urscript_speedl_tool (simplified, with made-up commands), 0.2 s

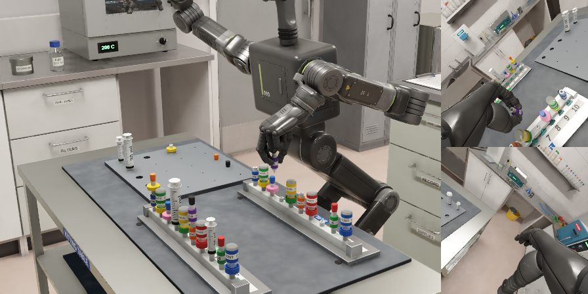R -270 261 2210, 0 100 0, -87 0 -50, 96, tips 15 -12 123, 21 106 124, 4 106 125, -13 107 122, -28 104 102. L 116 522 1387, -4 100 1, 96 4 27, 7, tips 15 -35 124, 24 -55 126, 6 -59 125, -10 -42 56, -22 -41 51. Base. Camera 1534, -1 33 94, 100 2 0

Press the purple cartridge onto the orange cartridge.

right: speedl(in_tool([0.002, 0.000, -0.001, 0.00, 0.00, 0.00]), a=5)
right: rq_move(0)
right: set_thumb([0.000, 0.000, 0.000])
right: set_index([0.000, 0.000, 0.000])
right: set_middle([0.000, 0.000, 0.000])
right: set_ring([0.000, 0.000, 0.000])
right: set_little([0.000, 0.000, 0.000])
left: speedl(in_tool([-0.187, 0.106, -0.017, 0.02, 0.02, -0.02]), a=5)
left: rq_move(255)
left: set_thumb([0.000, 0.000, 0.000])
left: set_index([0.000, 0.000, 0.000])
left: set_middle([0.000, 0.000, 0.000])
left: set_ring([0.000, 0.000, 0.000])
left: set_little([0.000, 0.000, 0.000])
set_base([0.000, 0.000, 0.00])
